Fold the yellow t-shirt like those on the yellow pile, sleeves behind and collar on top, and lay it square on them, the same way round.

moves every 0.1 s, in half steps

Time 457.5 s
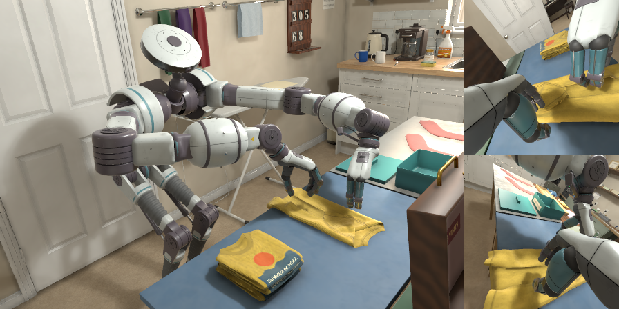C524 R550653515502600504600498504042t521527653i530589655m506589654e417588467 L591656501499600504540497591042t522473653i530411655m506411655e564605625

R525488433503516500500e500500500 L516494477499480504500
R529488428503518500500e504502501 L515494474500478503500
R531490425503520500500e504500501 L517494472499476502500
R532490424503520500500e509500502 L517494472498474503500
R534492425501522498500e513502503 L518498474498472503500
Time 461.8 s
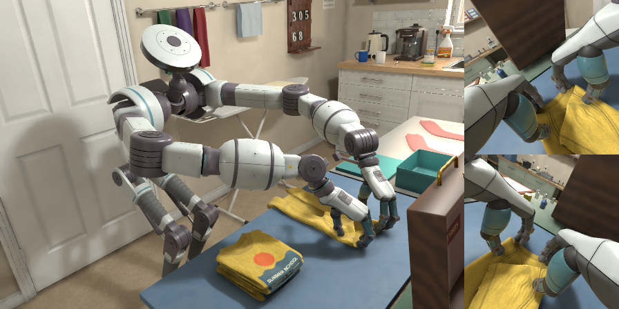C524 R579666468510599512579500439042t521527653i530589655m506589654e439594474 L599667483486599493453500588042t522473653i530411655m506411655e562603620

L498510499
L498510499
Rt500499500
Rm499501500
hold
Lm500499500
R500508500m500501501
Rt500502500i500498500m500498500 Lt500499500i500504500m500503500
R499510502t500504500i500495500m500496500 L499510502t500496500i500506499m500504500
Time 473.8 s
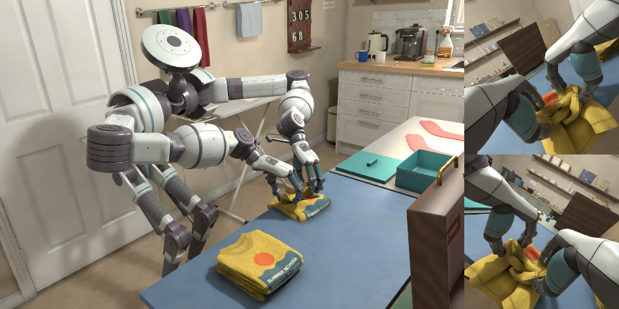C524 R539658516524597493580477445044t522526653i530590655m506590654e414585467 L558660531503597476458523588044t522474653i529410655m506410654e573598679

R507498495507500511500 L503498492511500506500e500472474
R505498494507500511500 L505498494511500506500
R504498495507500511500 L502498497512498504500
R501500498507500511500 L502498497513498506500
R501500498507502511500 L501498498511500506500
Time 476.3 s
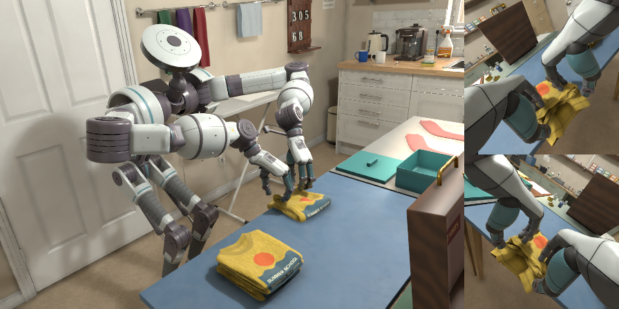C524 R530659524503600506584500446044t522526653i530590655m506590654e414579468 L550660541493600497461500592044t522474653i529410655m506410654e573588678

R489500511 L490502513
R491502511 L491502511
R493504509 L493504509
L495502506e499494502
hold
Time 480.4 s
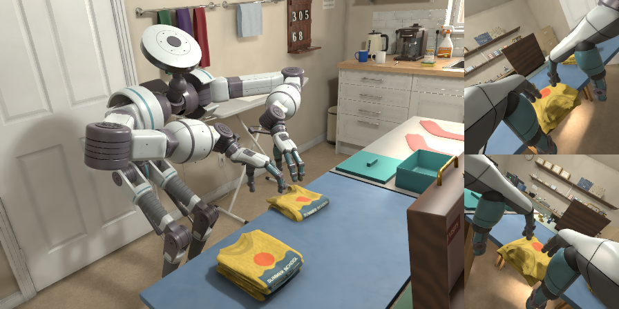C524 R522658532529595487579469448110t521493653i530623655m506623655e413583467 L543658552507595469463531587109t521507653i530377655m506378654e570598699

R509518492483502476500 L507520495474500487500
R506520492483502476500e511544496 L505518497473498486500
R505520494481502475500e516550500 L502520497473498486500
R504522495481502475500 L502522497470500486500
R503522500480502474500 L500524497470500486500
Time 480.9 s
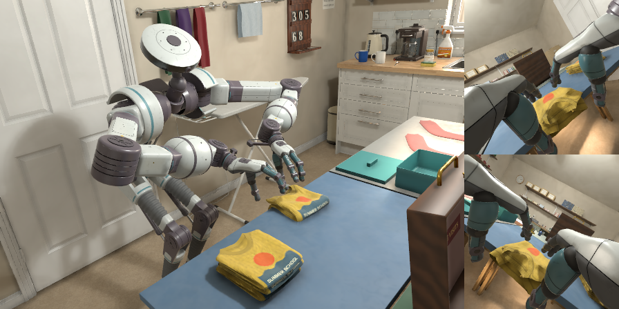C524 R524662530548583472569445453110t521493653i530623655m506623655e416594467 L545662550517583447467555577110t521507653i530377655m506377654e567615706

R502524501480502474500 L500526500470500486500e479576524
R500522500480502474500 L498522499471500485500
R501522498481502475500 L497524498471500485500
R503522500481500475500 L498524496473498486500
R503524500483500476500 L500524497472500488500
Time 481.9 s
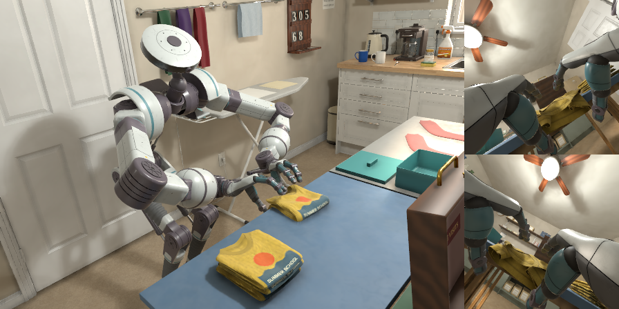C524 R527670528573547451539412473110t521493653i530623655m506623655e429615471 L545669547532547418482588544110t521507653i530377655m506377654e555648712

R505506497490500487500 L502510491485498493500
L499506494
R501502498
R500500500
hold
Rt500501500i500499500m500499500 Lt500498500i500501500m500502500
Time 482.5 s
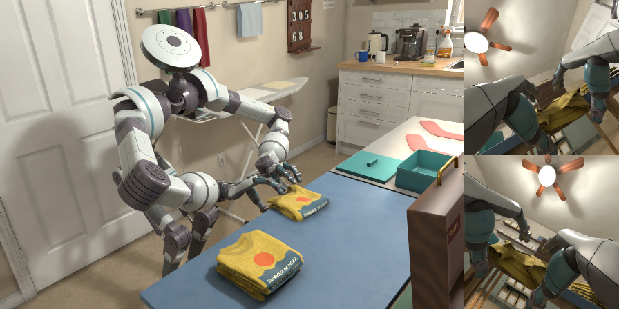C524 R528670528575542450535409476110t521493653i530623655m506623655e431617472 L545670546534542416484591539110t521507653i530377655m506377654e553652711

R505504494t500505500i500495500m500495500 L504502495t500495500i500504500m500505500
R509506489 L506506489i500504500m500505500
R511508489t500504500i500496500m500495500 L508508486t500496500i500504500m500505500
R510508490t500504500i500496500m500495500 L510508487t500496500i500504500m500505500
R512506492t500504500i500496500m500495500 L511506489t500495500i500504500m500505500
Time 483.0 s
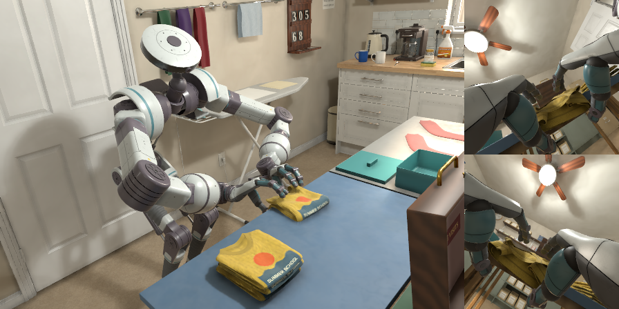C524 R530672526575542450535409476098t522499654i530617655m506617655e430618472 L547671543534542416483591539098t521501653i530383655m506383654e554654709

R510504490t500504500i500496500m500495500 L510504490i500504500m500505500
R509502492t500503500i500496500m500495500 L507504491t500496500i500504500m500505500
R508502493t500503500i500496500m500495500 L506504492t500496500i500504500m500505500
R504502498t500503500i500496500m500495500 Lt500496500i500504500m500505500
R499500502t500503500i500496500m500495500 L500498500t500496500i500504500m500505500
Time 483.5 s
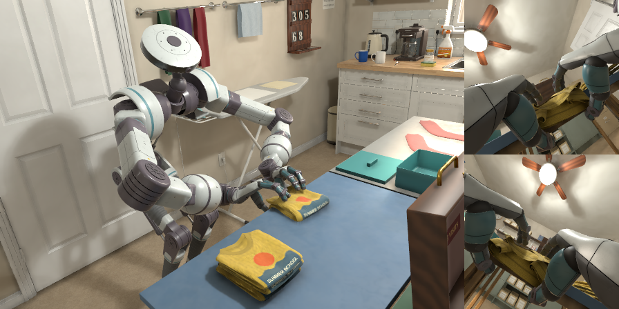C524 R532672524575542450535409476085t522504654i530611655m506609655e430617472 L549672541534542416483591539084t522495653i529389655m506391654e554655707

R496496502t500503500i500496500m500495500 L498494503t500496500i500504500m500505500
R496494502t500503500i500496500m500495500 L496492505t500496500i500504500m500505500
R496492502t500503500i500496500m500495500 L496492505t500496500i500504500m500505500
R496492505t500503500i500496500m500495500 L496494505t500496500i500504500m500505500e505490504
R495492506t500504500i500496500m500495500 L498494506t500496500i500504500m500505500
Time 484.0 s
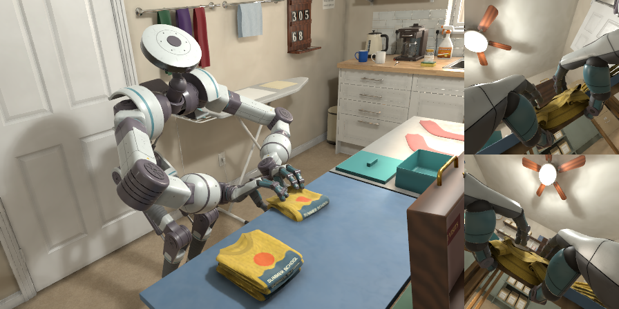C524 R531671525575543450535409476075t522508654i530605655m506601655e430617472 L548671542534542416484591539072t522489653i529395655m506399654e554653708

R493494505i500495500m500495500 L497494508t500496500i500504500m500505500
R492492507t500504500i500495500m500495500 L494492508t500496500i501504500m500505500
R492492507t500504500i500495500m500495500 L494492508t500496500i501505500m500505500
R493492505t500504500i500495500m500495500 L495492506t500496500i500505500m500505500
R496494502t500504500i500495500m500495500 L498494503t500496500i500505500m500505500
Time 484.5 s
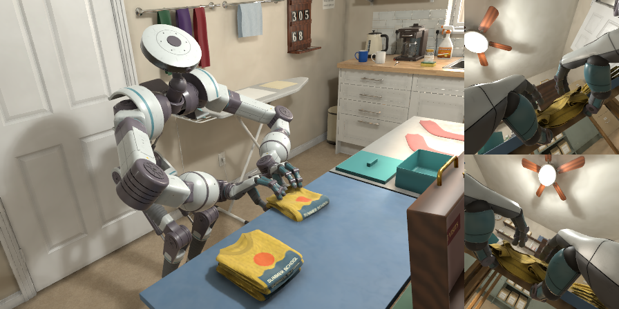C524 R529669526575543450535410476062t522514654i530597655m506594655e430616471 L547669544534542416483591539059t522483653i530402655m506406654e554652710

R498494503t500504500i500495500m500495500e506494502 L498494503t500496500i500505500m500505500
R498494503t500505500i500495500m500495500 L498494503t500496500i500505500m500505500
R498494503t500505500i500494500m500495500 L498494503t500496500i500506500m500505500
R497494500t500505500i500494500m500495500 L499494502t500495500i500506500m500505500
R497494500t500505500i500494500m500495500 L499494502t500495500i500506500m500505500
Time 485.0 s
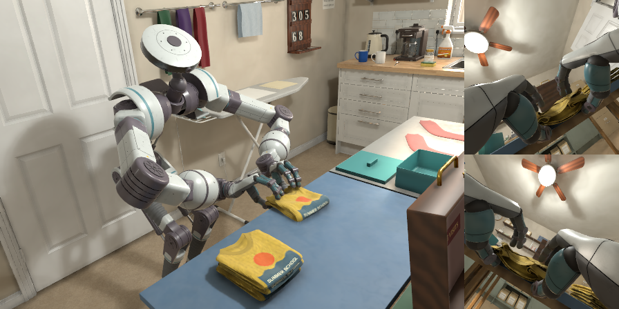C524 R528667527575543450535410476047t522520654i530589655m506586655e430615471 L546667545534542416483591539045t522478653i530410655m506414654e554651710

R499494502t499505500i500494500m500495500 L500492503t500495500i500506500m500505500
R499494502t499506500i500494500m500495500 L500492503t500495500i500506500m500505500
R499494502t500506500i500494500m500495500 L500494503t500495500i500506500m500505500
R497494500t500506500i500494500m500495500 L499494502t500495500i500506500m500505500
R499492502t500506500i500494500m500495500 L499494502t500495500i500506500m500505500
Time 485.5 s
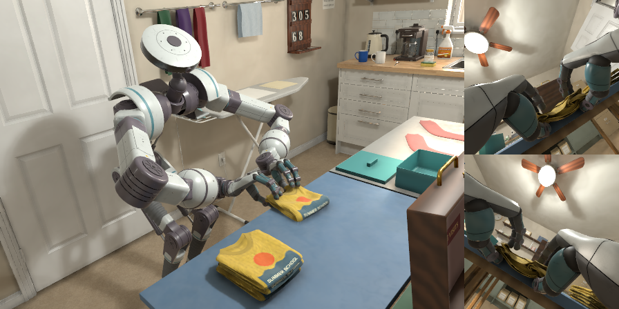C524 R528666527575543450535410476031t522528654i530580655m506578655e429614471 L546666545534542416483591539030t522470653i530419655m506422655e554651711

R498492503t500506500i500494500m500495500 L499494504t500494500i500506500m500505500
R498494503t500506500i500494500m500494500 L499494504t499494500i500506500m500505500
R497494500t500507500i500494500m500494500 L500494503t499494500i500506500m500505500
R498494499t500507500i500494500m500494500 L500492500t500494500i500506500m500505500
R500494500t500507500i500494500m500494500 L501492498t500494500i500507500m500505500
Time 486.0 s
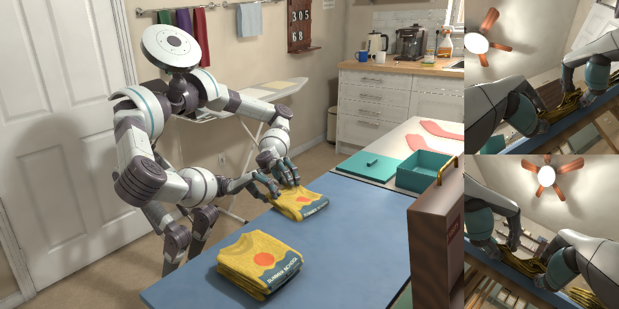C524 R527664527575543450535409476013t522537654i530571655m506570655e429613471 L546664546534542416483591539013t521462654i530428655m506429655e554650712

R501494498t500507499i500493499m500494499 L501492498t500494500i500507500m500505500
R501494498t500507499i500493499m500494499 L503494500t500494500i500507500m500505500
R501494498t500507499i500493499m500494499 L503496500t500494500i500507499m500506500
Rt500503499m500497499 Lt500493499m500506499
R501498498t501515496i500491497m500495498 L500498500t500495499m500502499
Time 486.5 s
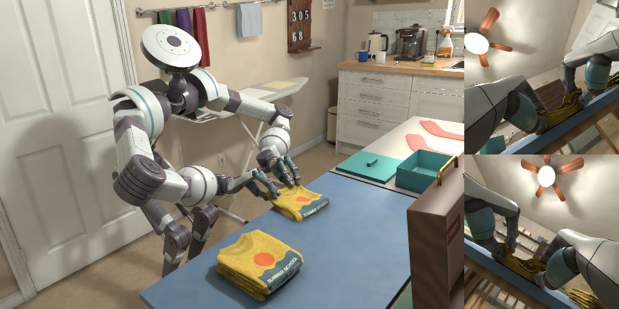C524 R528663527575542450535409476005t521539654i530565656m506564655e428612470 L547663546534542416483591539002t521458655i530435656m506435656e555649712

Rt503527491i499484493m500492495 L500498500t501484495i499511496m500506497
Rt504535487i499479490m501489494 Lt502473491i499518493m500509495
R500498500 Lt504465486i498523490m501512494
hold
hold
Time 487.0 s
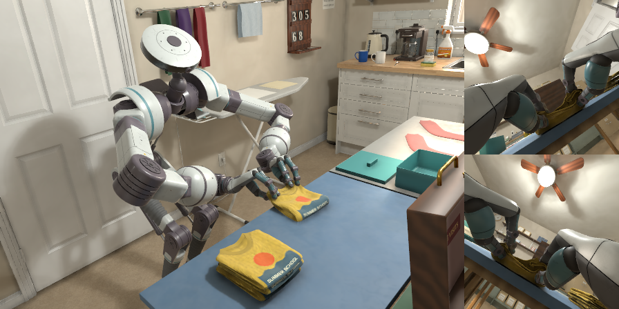C524 R528662527575543450535409476003t520541654i527564655m506564655e428612470 L547663546534542416483591539000t522456654i532437655m506437655e555649712

hold
L500498500
hold
hold
hold
R502488497502500501500 L504488498e508486496
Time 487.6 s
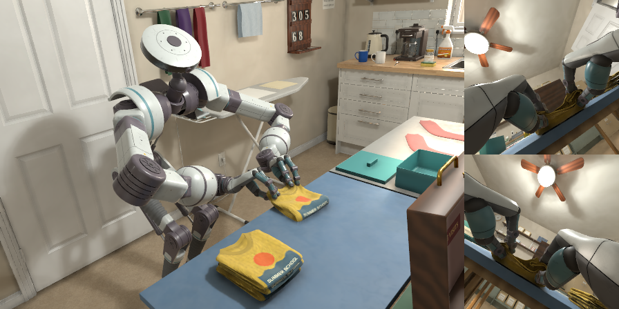C524 R528662527575543450535410476003t520541654i527564655m506564655e428612470 L547662546534542416483591539000t522456654i531437655m506437655e555649712

R505476494503502502500 L507476495503500502500
R509464489505502504500 L510464490505500504500
R512460484506500505500 L512460484508500506500
R516456480509500507500 L519454479509500507500
R519452476511500509500 L520450475511500509500e529450477
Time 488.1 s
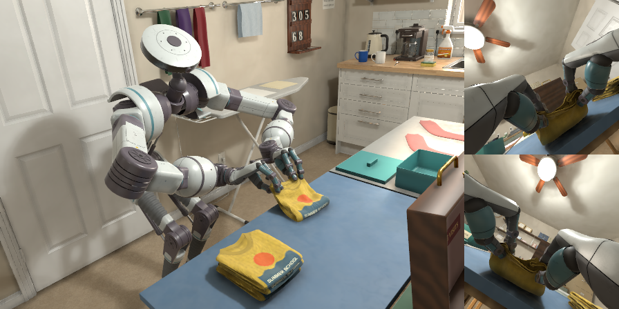C524 R531653523573549452539413471003t520541654i527564655m506564655e424605469 L550653542531549419479587544000t522456654i531437655m506437655e559642709

R521448473513500510500 L521446473513500510500e531440474
R522446472513500510500 L522442472513500510500e532434472
R522444469514500511500 L525442471514500511500
R523444467514498511500 L525440469514500511500
R523438465514498511500 L525436466514500511500
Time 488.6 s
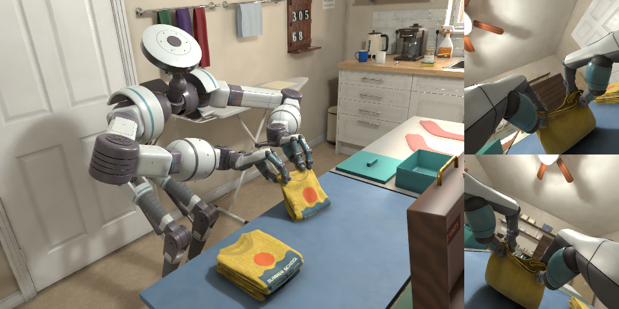C524 R537640516568561459547421461003t520541654i527564655m506564654e415593467 L555639534526560425472579554000t522457654i531437655m506437655e566627701

R524434463514498511500 L524434463514498511500e526416457
R524430457516500512500 L525430461516498512500e524404453
R523430455514498514500 L525426459516498512500e520404449
R520436455514498511500 L522434456516498512500e515414448
R517444452513498510500 L518442455513496510500e513424449
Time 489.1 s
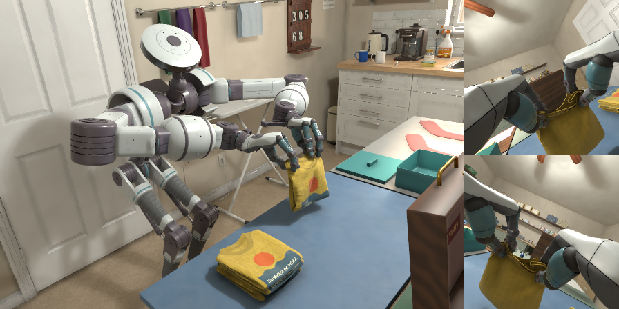C524 R542624506561572468556432453003t520541654i527564655m506564654e405580467 L561623524520572434464568563000t522457654i531437655m506437655e572605690

R510456449509498507500 L507454452509496507500e509440446
R502462443506498505500 L501462447506498505500e506454441
R491468437505498504500 L490466441506498505500e503460431
R481474431505498504500 L481470434505496504500e502468420
R474474426505498504500 L472472429505496504500e500472416
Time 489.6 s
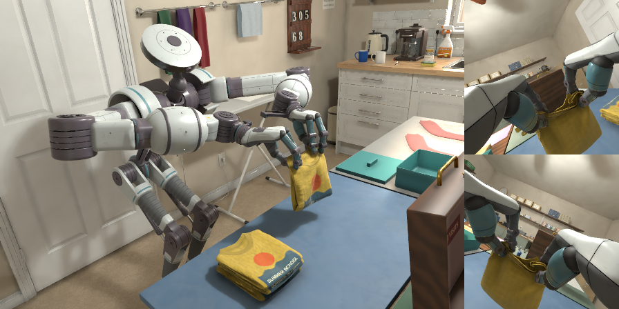C524 R540615490558577473560437450003t520541654i527564655m506564654e391576467 L559614509518577438459563566000t522457654i531437655m506437655e573593673

R470480422505496504500 L470478425e497478413
R468484421 L467484426502498501500e495482417
R468490421 L466490424e490486410
R466494420500498500500 L464494423500496500500
R463500417500496500500 L461498421
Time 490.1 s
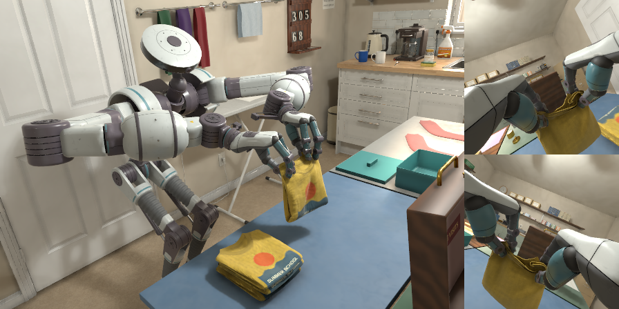C524 R532612471557578476562439451003t520541654i527564655m506564654e374579468 L550611490518578440456561566000t522457654i531438655m506437655e571588651

R457502412 L456500417500496500500e479502401
R454500410500498500500 L453500412e475496403
R451500407500498500500 L450498409e469492401
R452500409501496498500 L450498412498498499500e463496399
R454498413 L452498416498496499500e462502406
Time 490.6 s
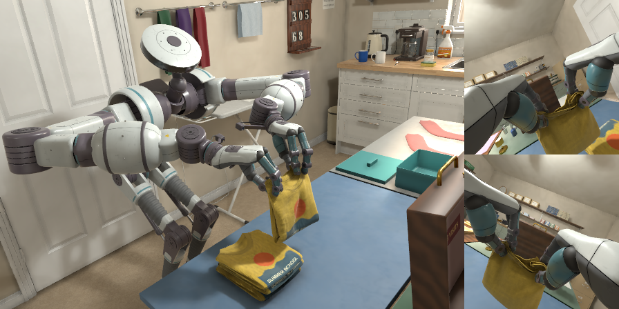C524 R520612448558578478563439452003t520541654i527564655m506564654e358584471 L538610468519578441455561565000t522457654i531437655m506437655e564588626

R456500420500498500500 L455500421e462502416
R462502429 L461502433500498500500
R470498441500498500500 L468498444
R474500452 L475500455500498500500
R480498461 L480500461498498499500e475500460
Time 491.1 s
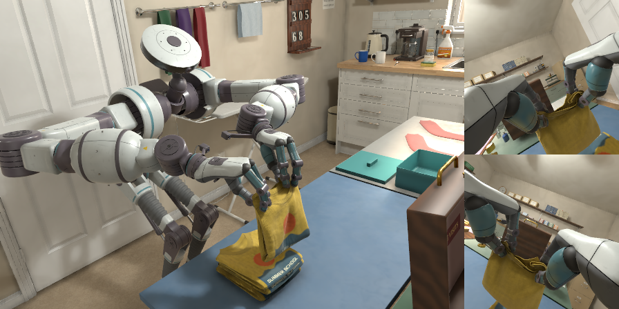C524 R512612432559578479564439453003t520541654i527564655m506563654e350587473 L529611452520578441454560565000t522457654i531437655m506437655e555589608

R482502465 L482500465498498499500e476494463
R483502466 L482500468
R484502469 L484502472
R487502474498498499500 L489502476
R492504481 L491502483
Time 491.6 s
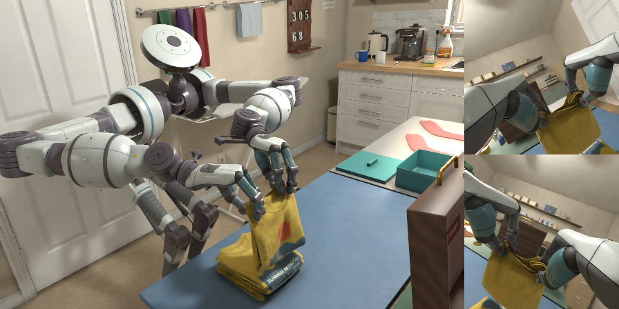C524 R508613424559578479564439454003t520541654i527564655m506563654e347588474 L525611445521578441454561564000t522457654i531437655m506437655e550589600

R494504488 L494502488500498500500
hold
R498500499
hold
hold
hold
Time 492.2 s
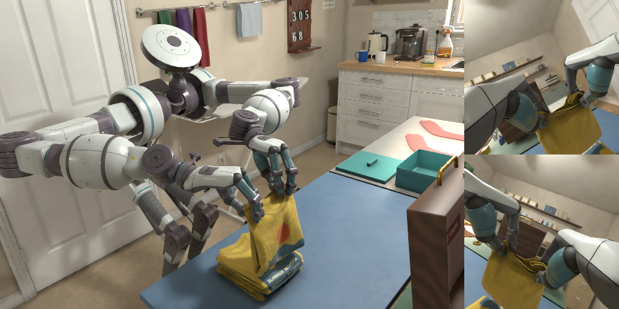C524 R508613423559578479564439454003t520541654i527564655m506563654e347588474 L524612444521578441453561564000t522457654i531437655m506437655e548589598

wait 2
L500500500
hold
R505506494 L505506494
R516516482 L515516484e495504493
R521524476502500501500 L521524476
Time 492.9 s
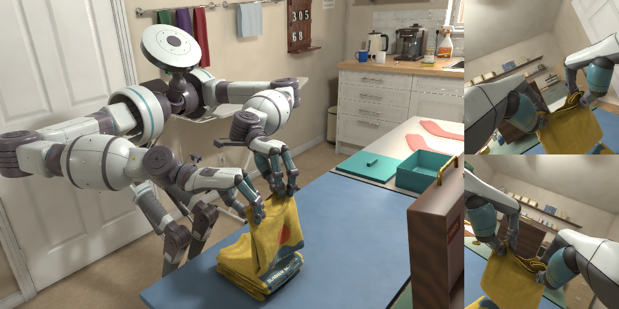C524 R509614421559578479564439454003t520541654i527564655m506563654e349587474 L525613442521578441453561564000t522457654i531437655m506437655e548590598

R521526476 L523526477
R514524483 L517524485
R510520490 L509520492
R502518497 L502518497
R499520502498500499500 L497520500
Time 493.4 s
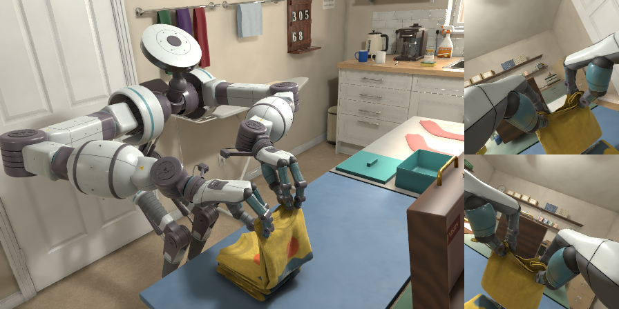C524 R512620418559578479565439454003t520541654i527564655m506563654e353587472 L529619438521578441453561564000t522457654i531437655m506437655e547594596

R493518505 L495520503498500499500
R491520508498500499500 L491518508497500498500e505508507
R486516514497500498500 L488516516497500498500
R479516519495500496500 L481516521495500496500
R473518527494500495500 L473518527495500493500
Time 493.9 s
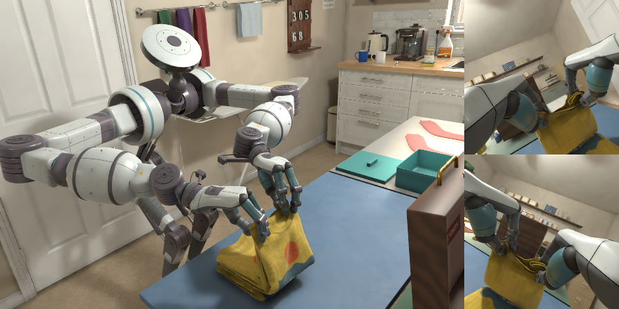C524 R510625420560576477563437455003t520541654i527564655m506563654e349591473 L526623441523576439454563562000t522457654i531437655m506437655e548597597

R467518532495500493500 L466520534495500493500e512518514
R463520537493500492500 L463520537493500492500e510518513
R463520537492500491500 L463520537493500492500e508520512
R466522534492498491500 L466522534492500491500e507524511
R468528531493498492500 L468530531493500492500e507528511
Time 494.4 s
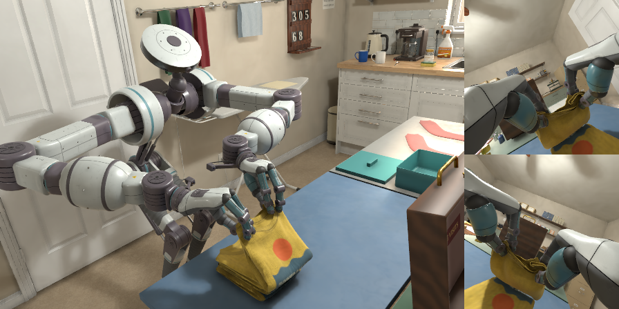C524 R501630429565570472558430459003t520541654i527564655m506564654e338598478 L518628450528570435459570558000t522457654i531437655m506437655e551603601

R472532529493500492500 L470536528493500492500e504530508
R473536527492500494500 L472536526492500491500e502530507
R475536526491500493500 L473536525492500491500e501532506
R476536524492500491500 L476538524493500492500e501534506
R479534519493500492500 L478534521492500494500e499530504
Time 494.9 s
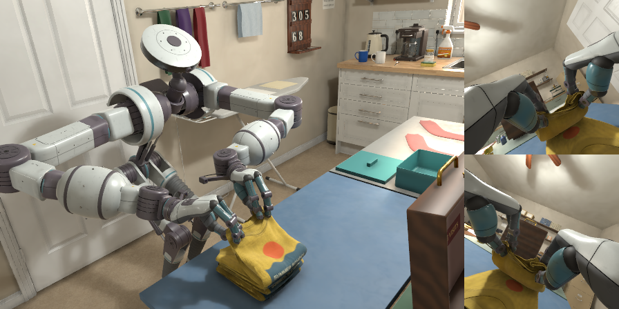C524 R494638436570563467553423465003t520541654i527564655m506564654e332601481 L511637457533563430464577553000t522456654i531437655m506437655e551611603

R481532518494498495500 L481534518494500495500
R485530516495498496500 L485530516495500493500
R486530514497500495500 L486530514497500495500
R487528513497500495500 L487530513497500495500e499520502
R489526511495500496500 L489526511495500496500e499516502
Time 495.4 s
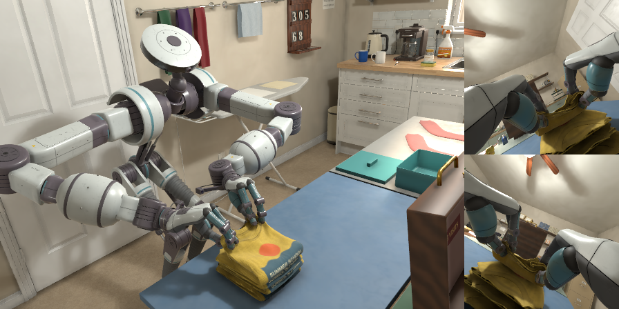C524 R490645440573558465549419468003t520541654i527564655m506564654e329603483 L507644461536558427468581549000t522456654i531437655m506437655e551618603

R490522510495500496500 L490524510
R491520508 L491522508497500498500
R494520508497500498500 L495520506498500496500
R496518505 L493518505498500496500
R496518505498500499500 L495516503
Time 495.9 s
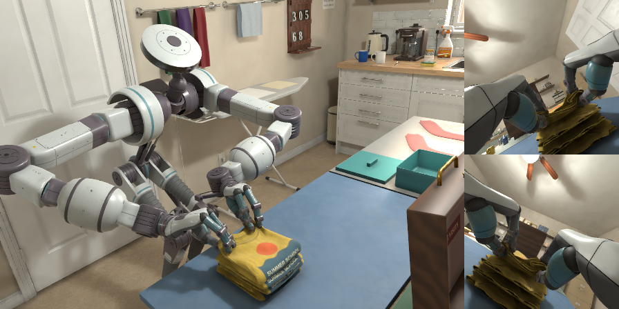C524 R489650442575555463547416471002t521542654i527565655m506564655e329603483 L505649463538555425471583547000t522456654i531437655m506437655e550622603

R496520502 L496516502498500499500e498508499
R497518500500500500500 L500512500e498502499
hold
L500502500500500500500
hold
